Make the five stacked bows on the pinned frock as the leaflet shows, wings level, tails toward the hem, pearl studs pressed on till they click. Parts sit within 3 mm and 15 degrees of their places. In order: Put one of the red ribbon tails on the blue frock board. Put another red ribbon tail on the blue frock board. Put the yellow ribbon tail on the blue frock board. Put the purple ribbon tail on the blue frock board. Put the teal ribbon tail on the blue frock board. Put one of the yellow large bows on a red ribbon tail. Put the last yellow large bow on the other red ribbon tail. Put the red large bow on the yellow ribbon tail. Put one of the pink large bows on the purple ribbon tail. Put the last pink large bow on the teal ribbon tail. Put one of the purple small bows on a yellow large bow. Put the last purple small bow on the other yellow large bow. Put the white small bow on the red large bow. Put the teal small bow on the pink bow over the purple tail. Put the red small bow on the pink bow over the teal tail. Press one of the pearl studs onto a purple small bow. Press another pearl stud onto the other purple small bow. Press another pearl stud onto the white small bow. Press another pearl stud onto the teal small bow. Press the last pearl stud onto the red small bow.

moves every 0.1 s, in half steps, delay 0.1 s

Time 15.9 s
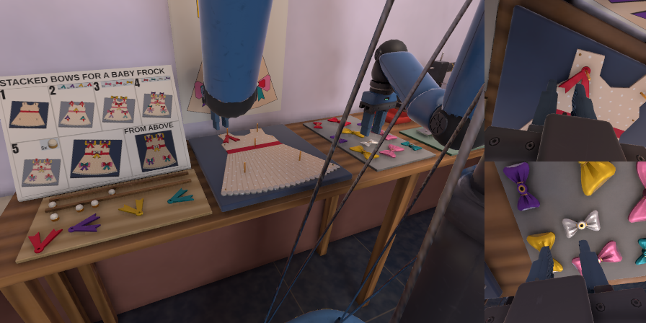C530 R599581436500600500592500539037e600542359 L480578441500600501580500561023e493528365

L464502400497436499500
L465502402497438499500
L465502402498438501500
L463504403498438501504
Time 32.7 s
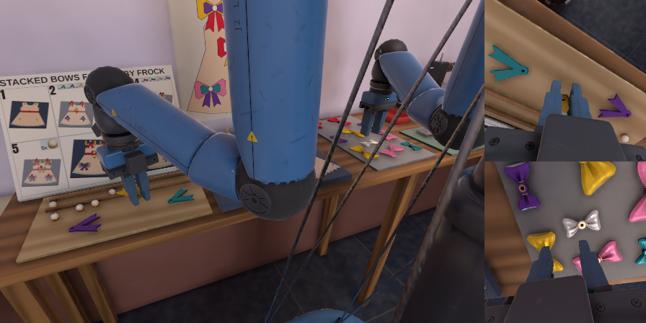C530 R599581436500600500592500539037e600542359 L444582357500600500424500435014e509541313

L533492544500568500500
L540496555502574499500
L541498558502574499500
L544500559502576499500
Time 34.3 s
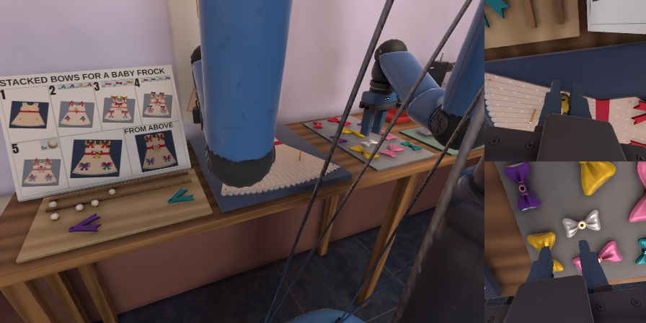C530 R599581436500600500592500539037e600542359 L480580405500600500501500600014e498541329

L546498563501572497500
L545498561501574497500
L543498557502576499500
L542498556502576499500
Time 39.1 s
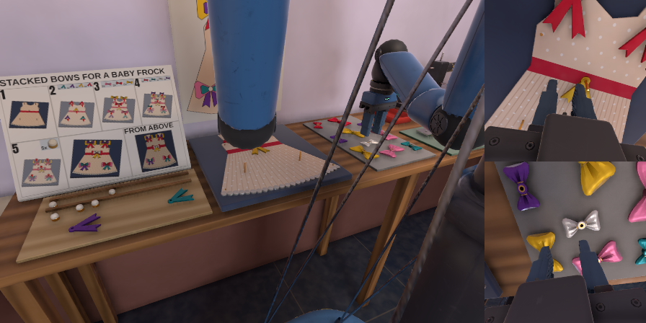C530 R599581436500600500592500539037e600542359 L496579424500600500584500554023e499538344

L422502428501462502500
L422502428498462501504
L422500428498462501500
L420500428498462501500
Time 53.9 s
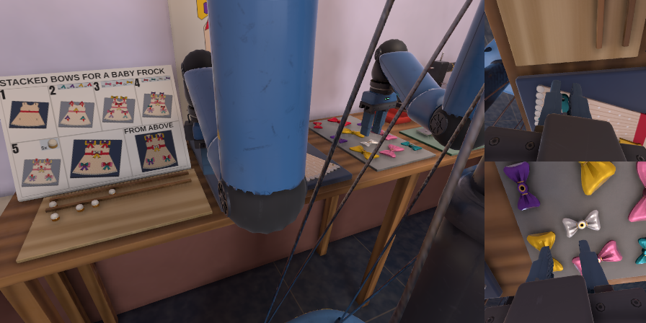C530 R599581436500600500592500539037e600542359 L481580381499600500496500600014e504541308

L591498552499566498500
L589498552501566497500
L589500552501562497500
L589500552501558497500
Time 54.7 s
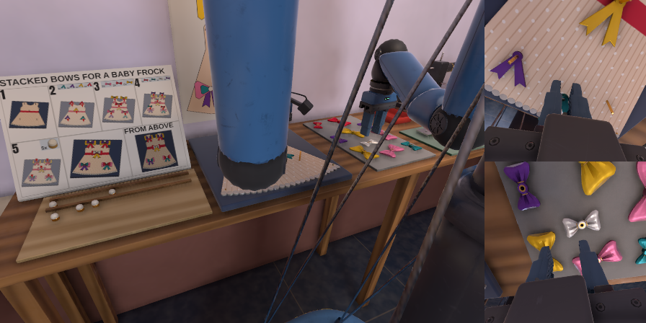C530 R599581436500600500592500539037e600542359 L520579404499600500580501561014e503541329

L550500528501534497500
L530500517502520499500
L512498508
L503498501499502498500
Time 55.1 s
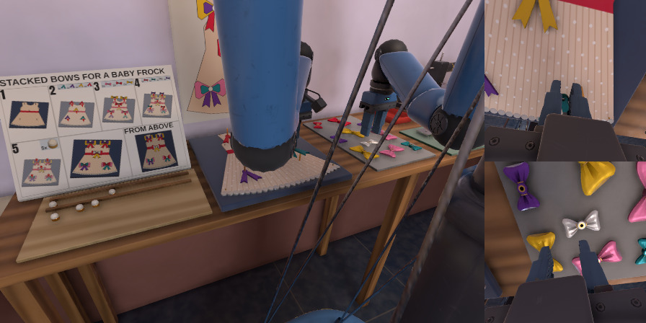C530 R599581436500600500592500539037e600542359 L531579411499600500593501537014e507539337

hold
L500500500500500500500
L503502501
L512504501
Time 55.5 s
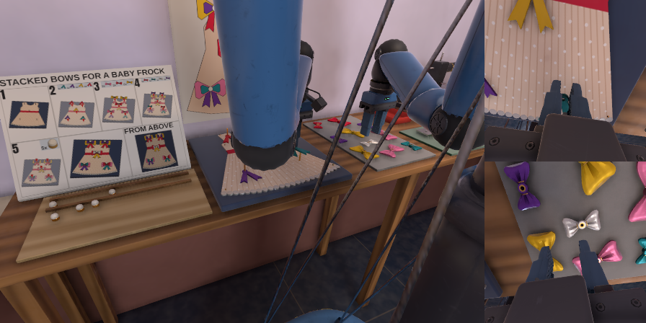C530 R599581436500600500592500539037e600542359 L531579411500600500593500536014e507539338

L521504504
L528506505
L531508506
L519510504
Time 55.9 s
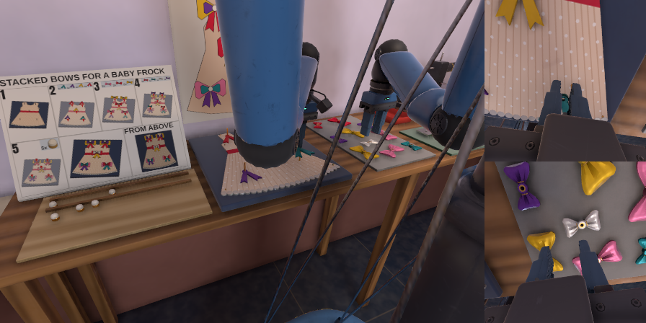C530 R599581436500600500592500539037e600542359 L537580412500600500593500536014e509539340

L507510501
L500508500
L499508498
L499512498
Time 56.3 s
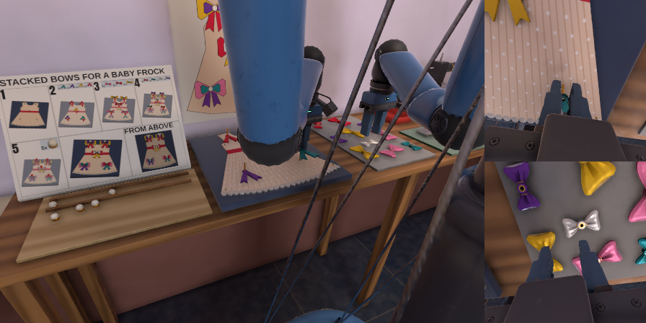C530 R599581436500600500592500539037e600542359 L538582412500600500593500536014e509538340

L499520498
L500524500
L500526500
L500522500
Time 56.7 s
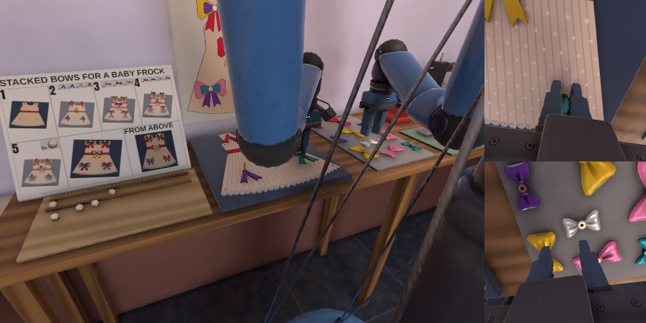C530 R599581436500600500592500539037e600542359 L538586412500600500593500536014e509539339

L500514500
L500506500
hold
hold
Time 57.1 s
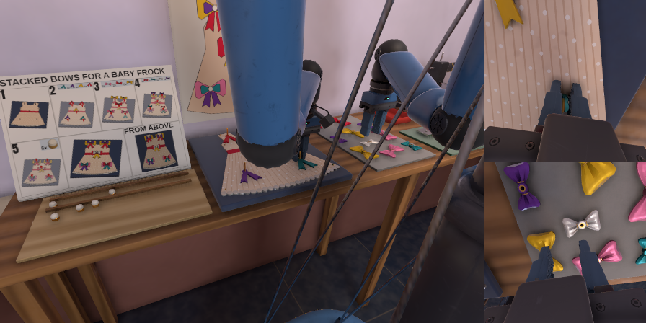C530 R599581436500600500592500539037e600542359 L538590412500600500593500536014e509539339

L500500500500498500514
L500500500500498500510
hold
hold
hold
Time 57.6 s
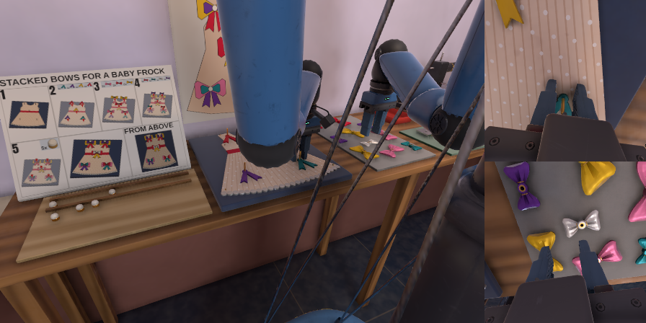C530 R599581436500600500592500539037e600542359 L538590412500600500593500537024e509539339

hold
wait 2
L500488500
L499472498
L493452499
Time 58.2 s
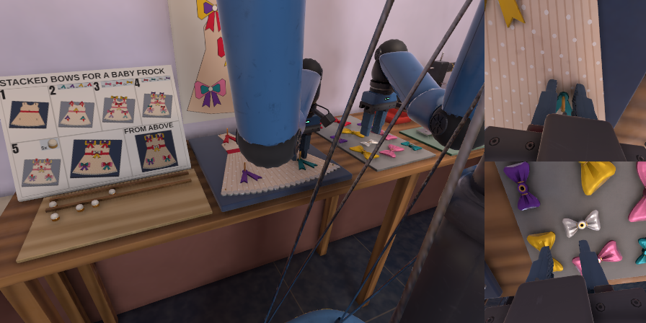C530 R599581436500600500592500539037e600542359 L538587412500600500593500537024e509539339

L482444495
L452462486
L420488477
L404500471
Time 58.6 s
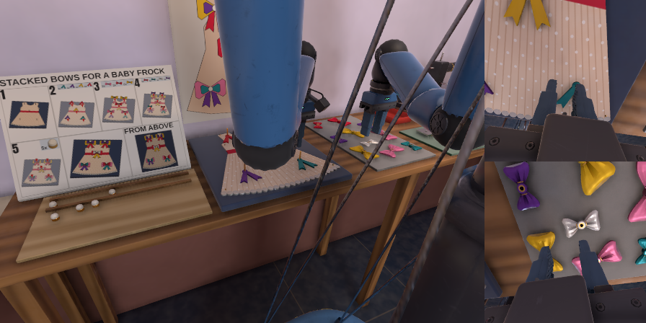C530 R599581436500600500592500539037e600542359 L530579410500600500593500537024e507539338

L401500470
L404500471
L404502471501502502500
L404502471
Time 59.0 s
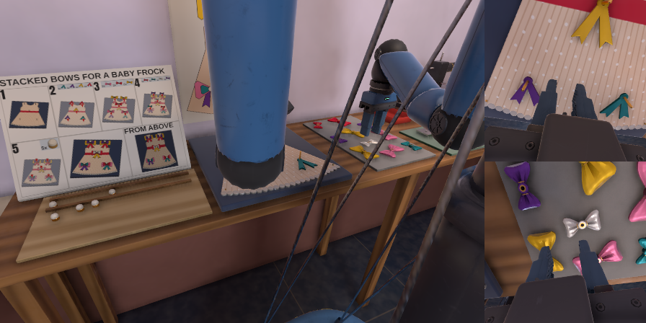C530 R599581436500600500592500539037e600542359 L506579403500600500593499537024e501541326

L404500471
L402500471
L402500471
L401502470
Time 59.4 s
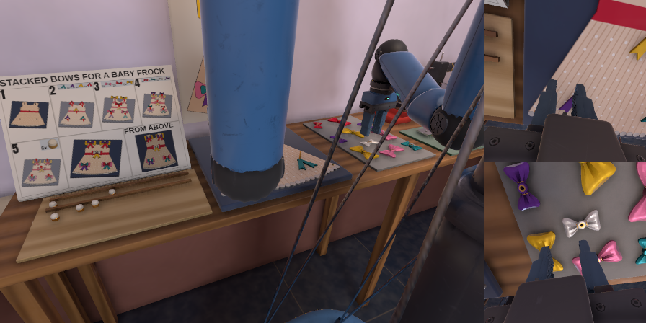C530 R599581436500600500592500539037e600542359 L485579396500600500593500536024e500541321

L401502470
L404500471
L402500471501500502500
L402502471
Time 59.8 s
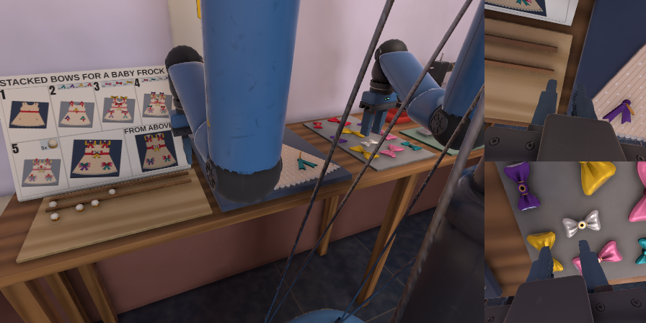C530 R599581436500600500592500539037e600542359 L466579390500600500593500536024e499541321

L402504471
L402504471
L400504472
L400504472
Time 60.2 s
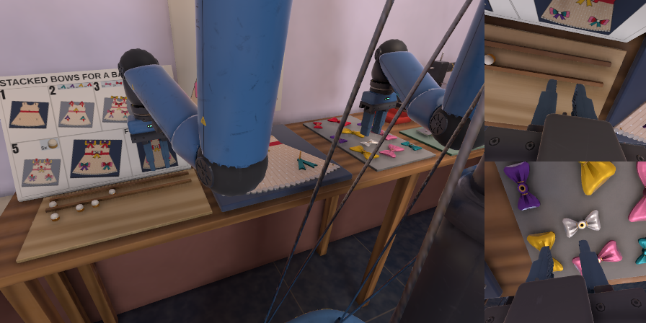C530 R599581436500600500592500539037e600542359 L445580384501600500593499536024e495541325

L404504471
L411504472
L420502477
L443502484
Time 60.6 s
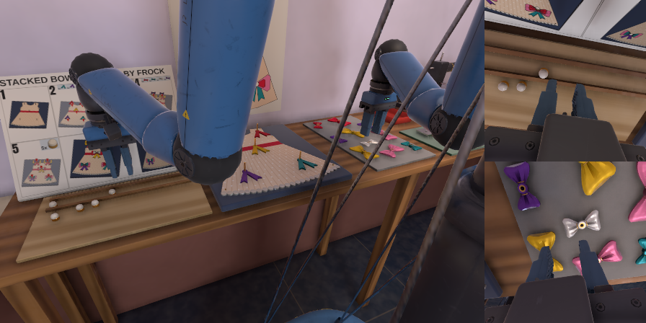C530 R599581436500600500592500539037e600542359 L422581377500600500593500536024e484539330

L465500489
L484500494
hold
hold
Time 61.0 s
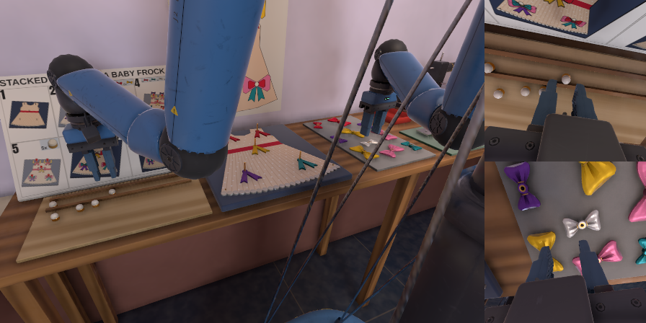C530 R599581436500600500592500539037e600542359 L418581376500600500593500536024e481539331

hold
R493500490
R488498479
R480498465
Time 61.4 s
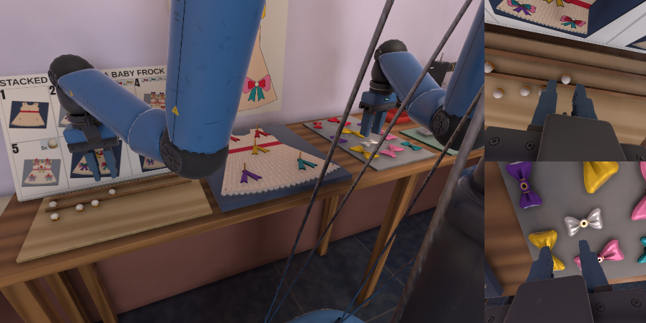C530 R598581435500600500592500539037e600542358 L418581376500600500593500536024e482539331

R473498455
R478500460 L500498500
R484500474
R492500488
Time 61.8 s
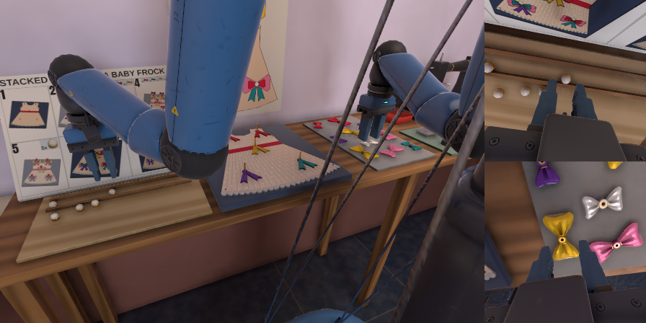C530 R593581426500600500592500539037e601541350 L418581376500600500593500536024e481539331

hold
hold
L500500500
R500502500
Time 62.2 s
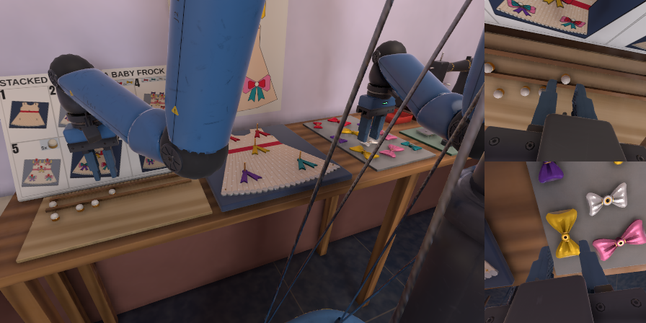C530 R593581426500600500592500539037e601541348 L418581376500600500593500536024e481539331

R500512500500502500500
R501524502
R501538502499502498500
R500544500
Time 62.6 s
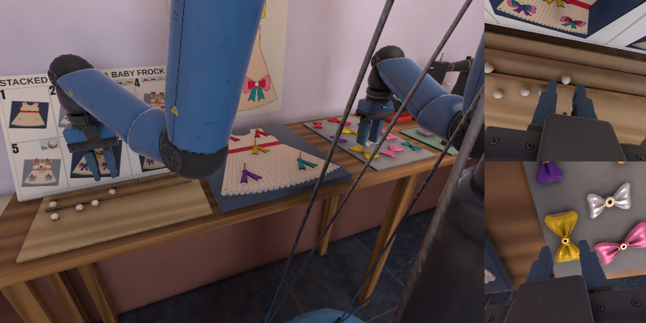C530 R593586426500600500593500538037e601541348 L418581376500600500593500536024e481539331

R500538500
R502528499
R502516499
hold
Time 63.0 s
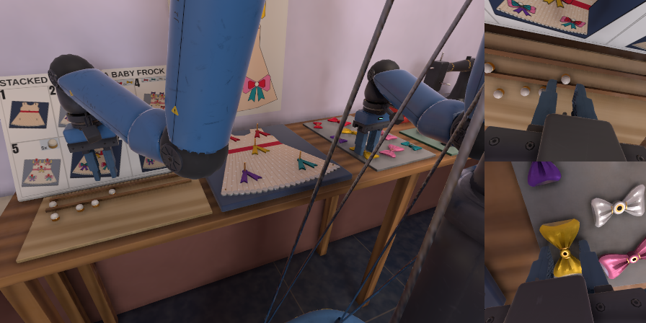C530 R593593426501600500593499538037e601541347 L418581376500600500593500536024e481539331

hold
R500498500500500500463
hold
hold
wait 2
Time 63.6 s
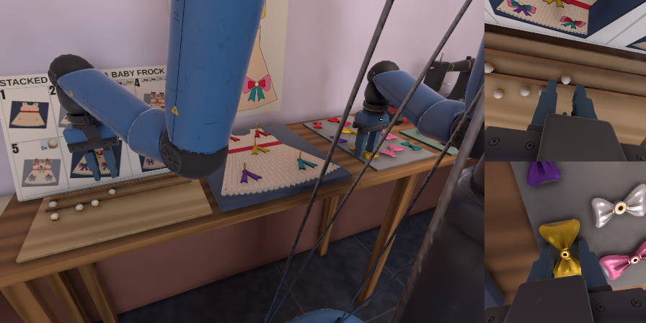C530 R593593426501600500593499538026e601541347 L418581376500600500593500536024e481539331

hold
hold
hold
R500488500
R498474501
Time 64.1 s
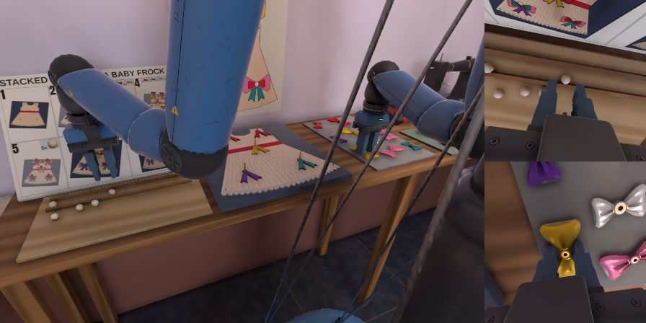C530 R593592426501600500593499538025e601541347 L418581376500600500593500536024e481539331

R494454501
R486438502500504500500
R460452509500518500500
R432474515498534501500
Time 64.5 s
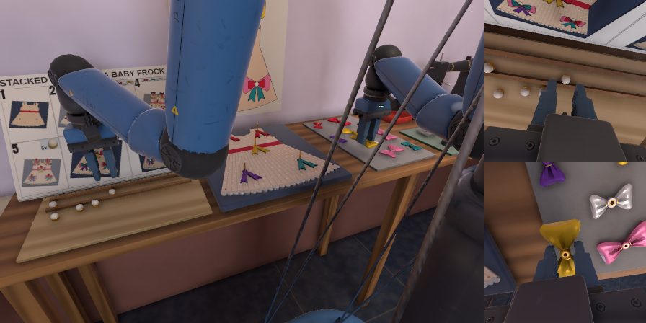C530 R590582426501600500594499535025e601541348 L418581376500600500593500536024e481539331

R414490519499544503500
R404498521501546502500
R401500522501546502500
R402498520501546502500
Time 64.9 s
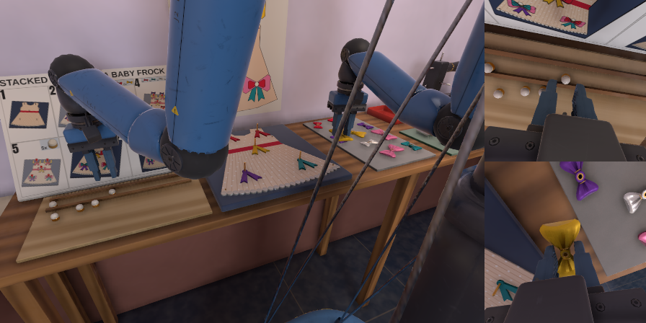C530 R571580431501600500600499503025e601542358 L418581376500600500593500536024e481539331

R402498520499546503500
R401500522499546503500
R401500522501546502500
R402500522501546502500
